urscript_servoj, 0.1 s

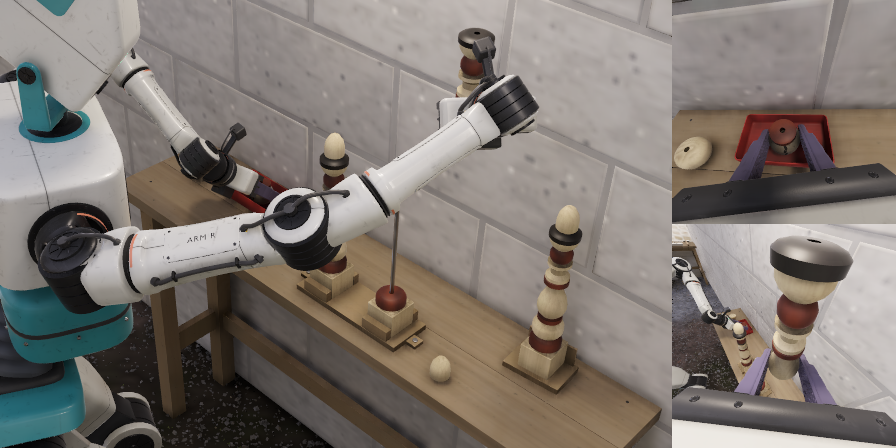R joints 109 31 -76 32 -52 92 -58, 643 -200 473, 24 76 -60, 95 -30 0, 48. L joints 83 57 -122 114 -160 72 119, 512 373 23, 61 38 -69, 53 -85 1, 52. Torso joints 298. Base. Camera -67 -1340 1256, 33 74 -59, 92 -39 2
servoj([1.9031, 0.5332, -1.3210, 0.5644, -0.9144, 1.6072, -1.0106]) # right
rq_move(159) # right
servoj([1.4476, 0.9955, -2.1304, 1.9913, -2.7971, 1.2639, 2.0712]) # left
rq_move(151) # left
set_torso([0.298])
set_base([0.000, 0.000, 0.0000])

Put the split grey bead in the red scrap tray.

servoj([1.9033, 0.5339, -1.3209, 0.5656, -0.9143, 1.6070, -1.0099]) # right
rq_move(180) # right
servoj([1.4480, 0.9947, -2.1296, 1.9902, -2.7953, 1.2632, 2.0703]) # left
rq_move(130) # left
